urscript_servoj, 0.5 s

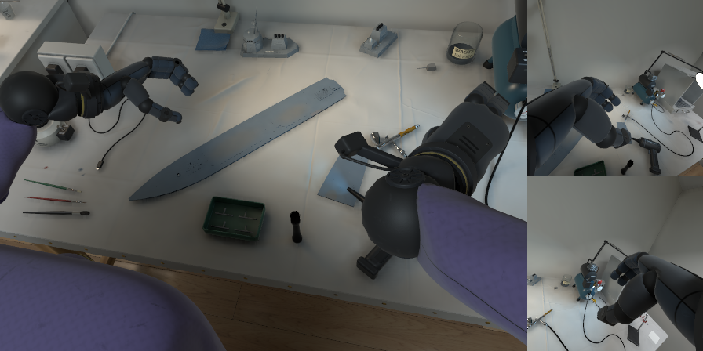R joints -1 121 -3 140 -151 67 -49, 449 -415 477, 57 -7 -82, 62 -62 49, 53, tips 17 6 106, 26 75 107, 7 75 107. L joints 47 13 -38 110 38 -69 75, 503 -38 425, -1 -82 -57, -100 3 -2, 44, tips 16 -10 105, 26 -70 106, 7 -70 106. Torso joints 435. Camera 93 -313 896, 52 21 -83, 22 -97 -11
servoj([-0.0097, 2.1036, -0.0453, 2.4486, -2.6347, 1.1686, -0.8625]) # right
rq_move(92) # right
set_thumb([0.017, 0.006, 0.106]) # right
set_index([0.026, 0.075, 0.107]) # right
set_middle([0.007, 0.075, 0.107]) # right
servoj([0.8226, 0.2206, -0.6679, 1.9257, 0.6569, -1.1959, 1.3139]) # left
rq_move(118) # left
set_thumb([0.016, -0.010, 0.105]) # left
set_index([0.026, -0.070, 0.106]) # left
set_middle([0.007, -0.070, 0.106]) # left
set_torso([0.435])

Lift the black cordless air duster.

servoj([0.2608, 2.1088, -0.3298, 2.4169, -2.7386, 0.7896, -1.1695]) # right
set_index([0.026, 0.075, 0.106]) # right
set_middle([0.007, 0.075, 0.106]) # right
servoj([0.9376, 0.2102, -0.8250, 1.8351, 0.6029, -1.1229, 1.2480]) # left
